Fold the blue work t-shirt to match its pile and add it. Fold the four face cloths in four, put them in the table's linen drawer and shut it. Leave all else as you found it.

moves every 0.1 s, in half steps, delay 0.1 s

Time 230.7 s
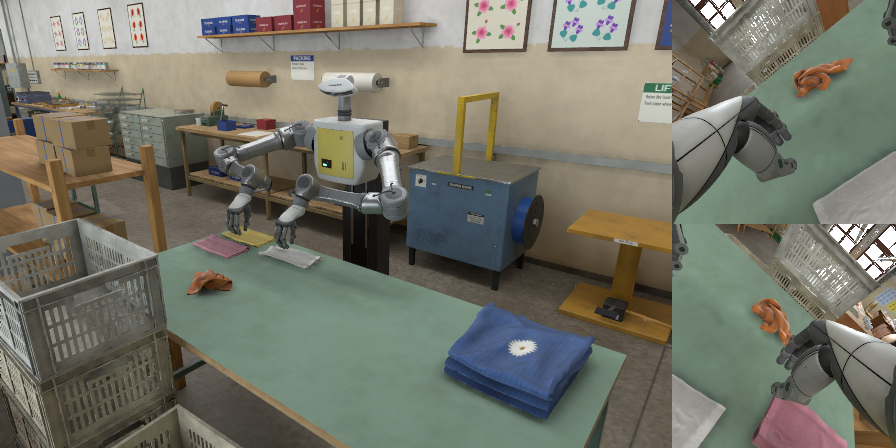C520 R397670707500600500448500415030t515528634i525573635m507573635r489574632e368616808 L447670670500600501566499575030t515472634i524426635m507426635r489426631e551630666

R431498449498498501500 L434498443498504501500
R430502447498496501500 L431502446498506501500
R430504447498496501500 L428504446497508503500
R431506446497496500500 L425506448497510503500
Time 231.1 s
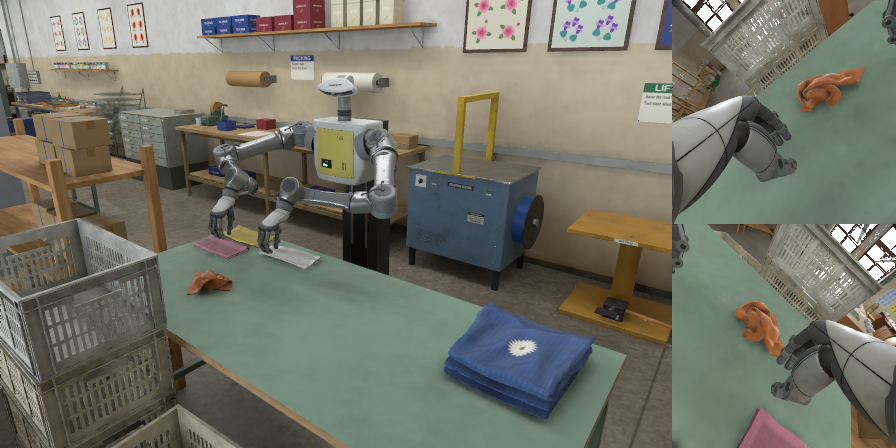C520 R382670696500600501450500414030t515528634i525573635m507573635r489574632e369613804 L433670658501600501568499573030t515472634i524426635m507426635r489426631e540628665

R433510447497494500500e513494460 L427510453498514501500e436488506
R437512449498492501500 L428512457498514501500e434486507
R445512455 L439512463498512501500
R457514466498494501500 L451512471497510503500
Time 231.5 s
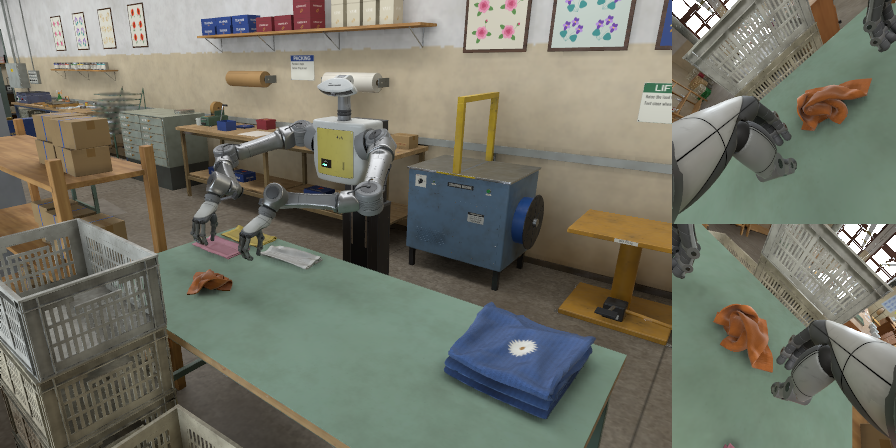C520 R368673685501600500454501411030t515528634i525573635m507573635r489574632e371611797 L417673648501600501574499567030t515472634i524426635m507426635r489426631e528625666

R472508477 L466510482497508503500
R482506486 L479506489498506501500
L492504497
R499500498
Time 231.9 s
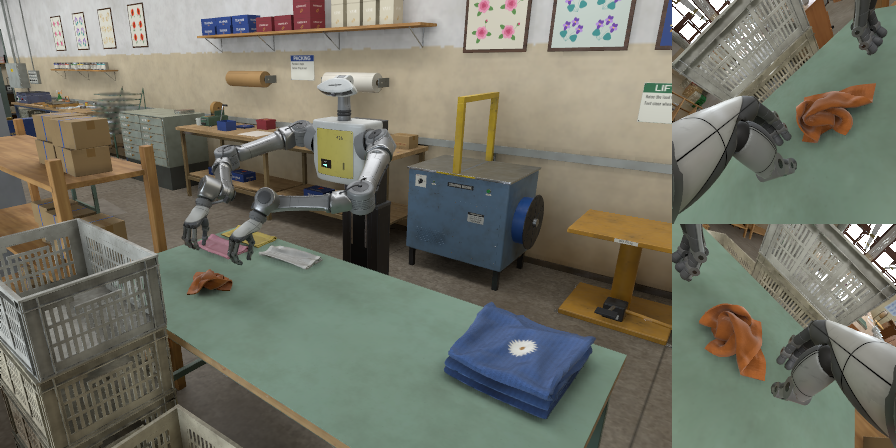C520 R362675680500600500455500410030t515528634i525573635m507573635r489574632e373611792 L411674644500600500578499563030t515472634i524426635m507426635r489426631e520624668

hold
hold
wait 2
R503498503
R504498505
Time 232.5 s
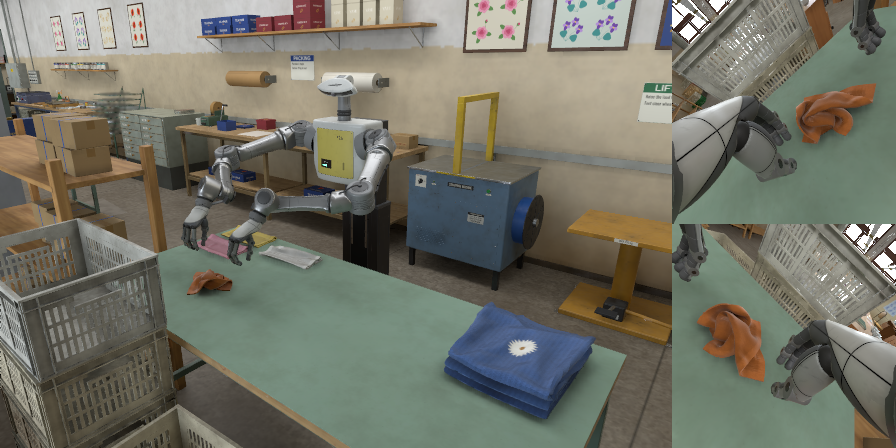C520 R362675680500600500455500411030t515528634i525573635m507573635r489574632e373612792 L410675644500600500578500563030t515472634i524426635m507426635r489426631e520625668

hold
hold
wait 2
R502498506 L502498506 B501501500
R504498510 L504498510 B503502500
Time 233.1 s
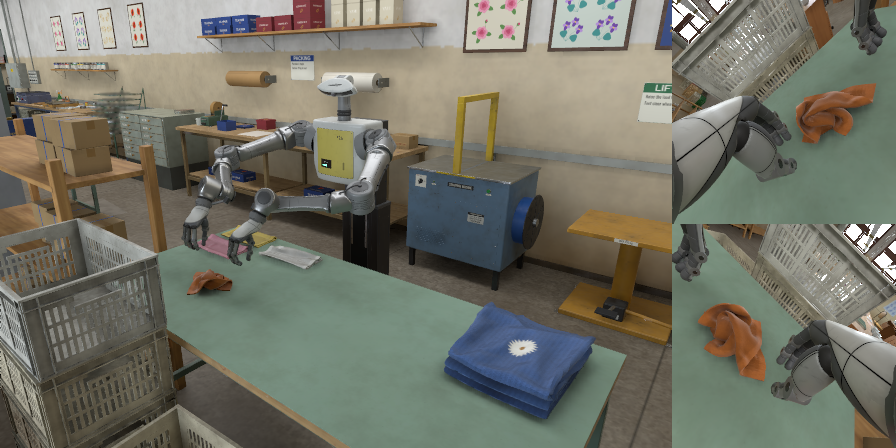C520 R362675680500600500455500411030t515528634i525573635m507573635r489574632e373612792 L411675644500600500578500563030t515472634i524426635m507426635r489426631e520625668

R503498513 L503498513 B505503500
R503500516 L505500514 B507504500
R504500520 L504500520 B509505500
R505498524 L505498524 B510506500
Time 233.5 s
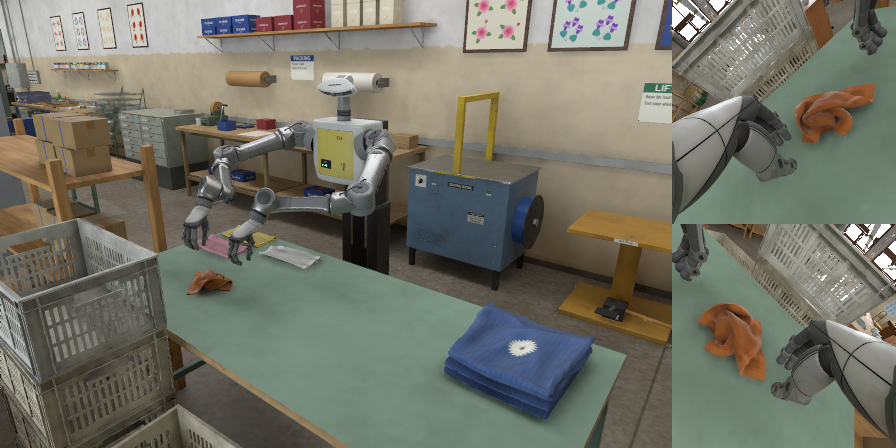C520 R362675680500600500455500411030t515528634i525573635m507573635r489574632e372612792 L411675644500600500578500563030t515472634i524426635m507426635r489426631e520625666

R505496527 L505498527 B511507501
R506498532 L506498532 B512508501
R509498532 L506496532 B514508500
R508498533 L506498532 B514508500
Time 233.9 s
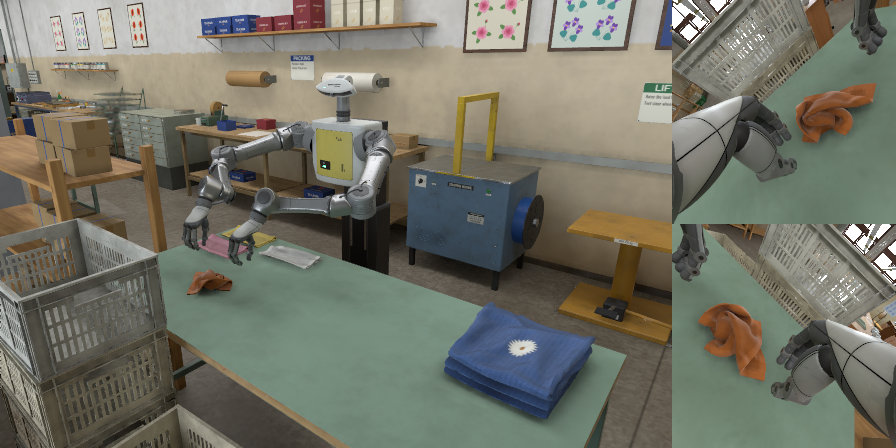C520 R363675680500600499456499410030t515528634i525573635m507573635r489574632e369612792 L411675644500600500578500563030t515472634i524426635m507426635r489426631e521627661

R506498534e490490522 L506498534 B515509500
R505500536e491494524 L508500536 B515509500
R508498533 L508498533 B514509500
R508498533 L506500532 B513508501
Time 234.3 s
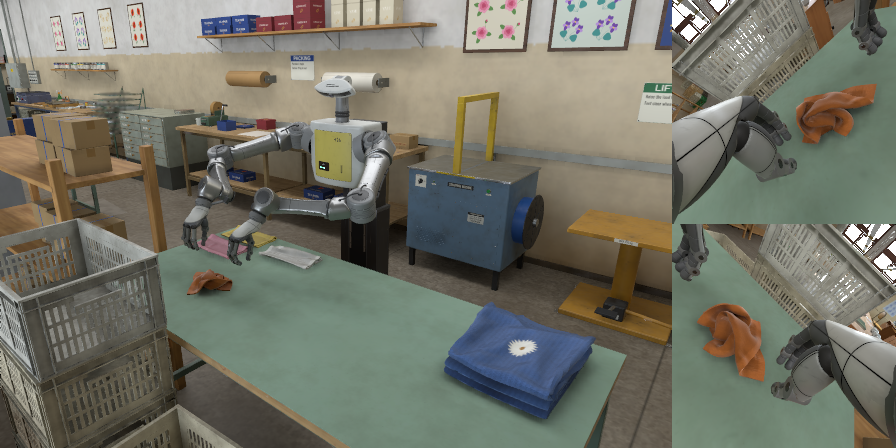C520 R362675680500600499455499411030t515528634i525573635m507573635r489574632e365611792 L410675644500600500578500563030t515472634i524426635m507426635r489426631e520628655

R508496533 L505496533 B513508501
R505498530 L506496532 B513507500
R504500526 L505498527e497500500 B511507500
R504498523 L504500523 B510506500
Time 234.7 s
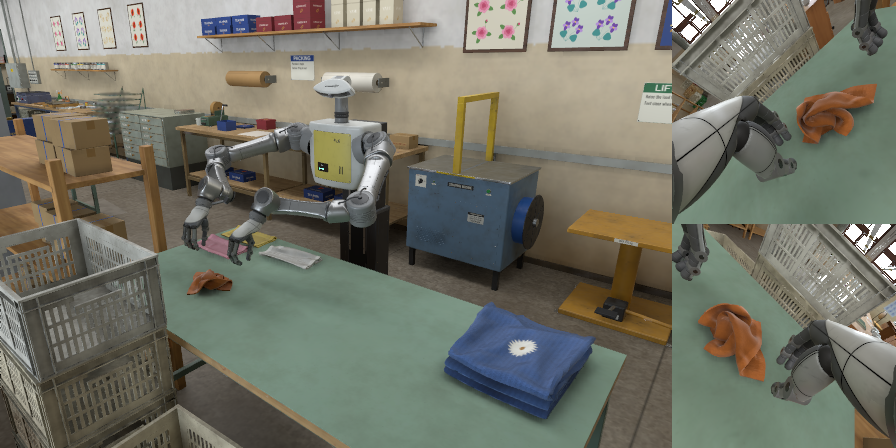C520 R362675680500600499456499410030t515528634i525573635m507573635r489574632e363612791 L410675644500600500578500563030t515472634i524426635m507426635r489426631e520630649

R507496520 L506498519 B508505500
R506496516 L504496517 B507504500
R503498513 L503498513 B505503500
R502498509 L502498509 B503502500
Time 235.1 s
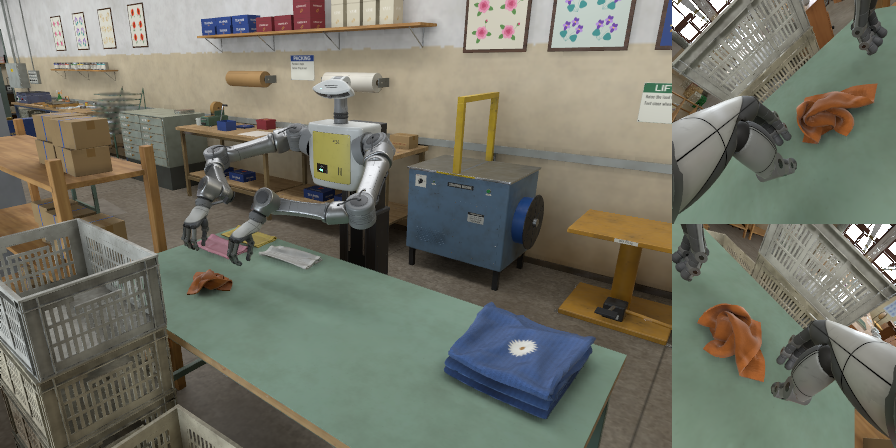C520 R362675680500600499456499410030t515528634i525573635m507573635r489574632e361611791 L410675644500600500578500563030t515472634i524426635m507426635r489426631e519630645

hold
hold
hold
R501496502
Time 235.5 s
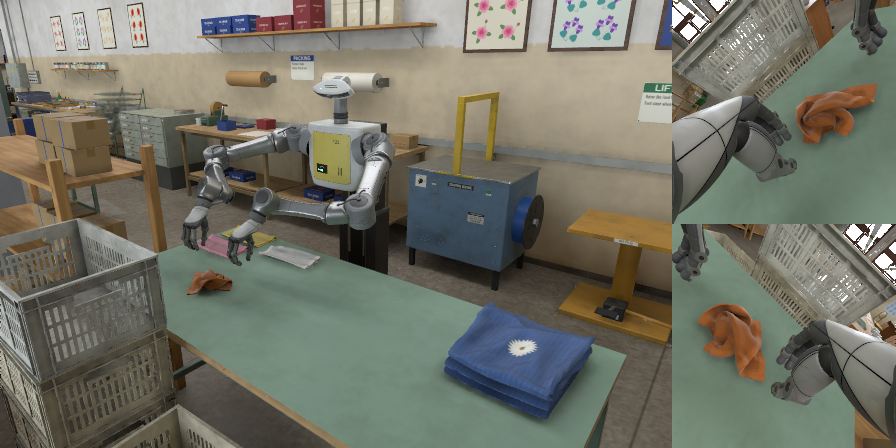C520 R362675680500600499456500410030t515528634i525573635m507573635r489574632e361611791 L410675644500600500578500563030t515472634i524426635m507426635r489426631e519630644

Re500504494 Le496504498
Re499508496 L501496502e495508497
Re499514496 Le495514494
Re496514495 Le495516494
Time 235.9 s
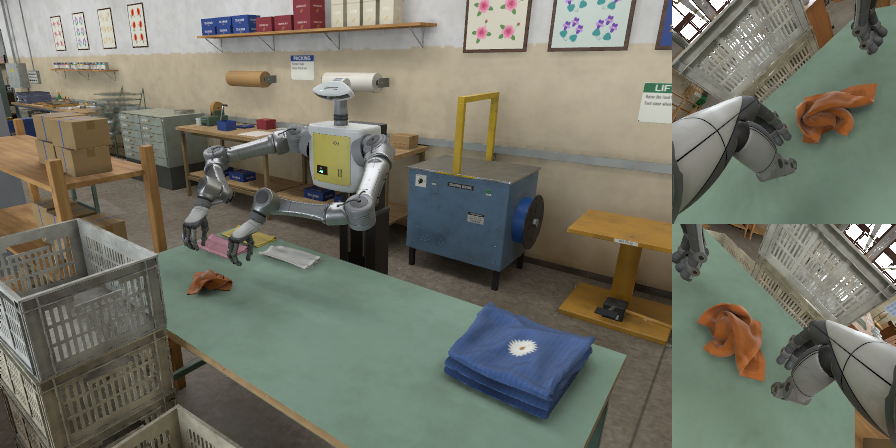C520 R362675680500600500456500410030t515528634i525573635m507573635r489574632e361612791 L410675644500600500578500563030t515472634i524426635m507426635r489426631e519631644

Re496516495 Le493518492
Re496516495 Le493518492
Re496516495 Le493518495
Re498516494 L503498500e493518495
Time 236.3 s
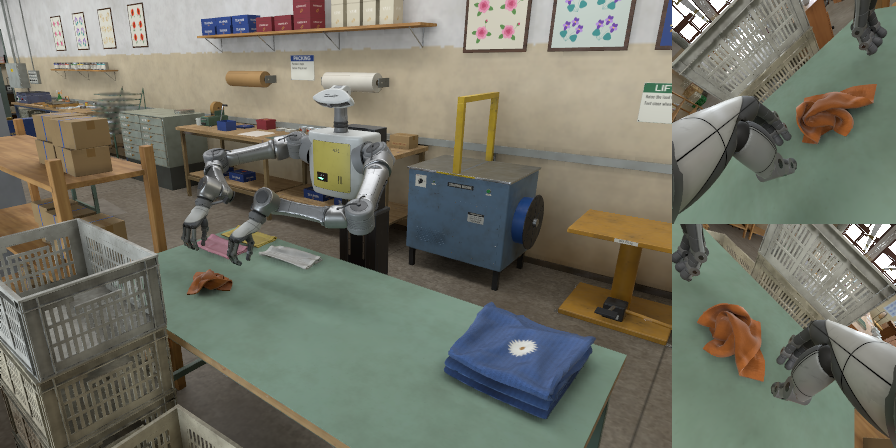C520 R362675680500600499456500410030t515528634i525573635m507573635r489574632e360615791 L410675644500600500578500563030t515472634i524426635m507426635r489426631e518635642

R503498500e499516496 Le493516495
Re499514496 Le495512497
hold
hold
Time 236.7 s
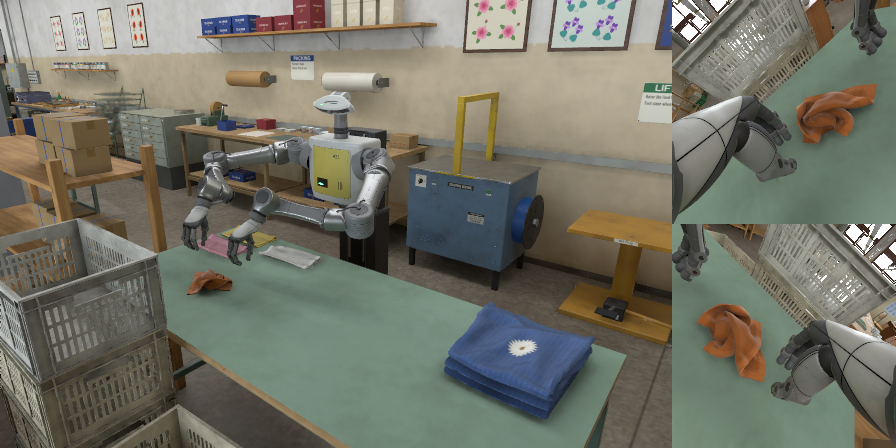C520 R362675680500600499456499410030t515528634i525573635m507573635r489574632e359618791 L410675644500600500578500563030t515472634i524426635m507426635r489426631e517638641

hold
R503502500500498500500t500503500i500497500m500497500r500497500
R503502500500494500500t501507499m500499500 L506500500
R502502499500486500500t500502500i500499500 L510496499
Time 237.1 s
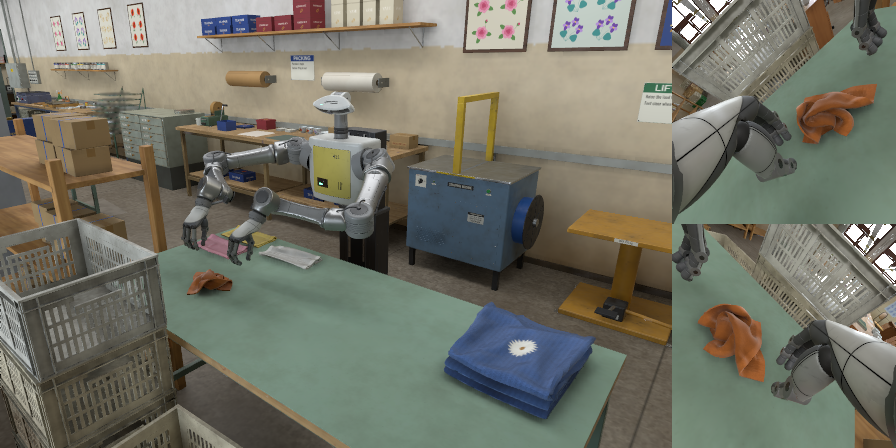C520 R362675680500600499457500410027t515529634i525572635m507572635r489572632e359618791 L410675644500600500578500563030t515472634i524426635m507426635r489426631e517638641

R497502497498480501500t500503500i500498500m500499500 L514494498
R498504494498472501500t500498500i500499500 L519492497
R499508493498466501500t500499500 L523492496
R499510493498462501500i500501500 L529488493500502500500
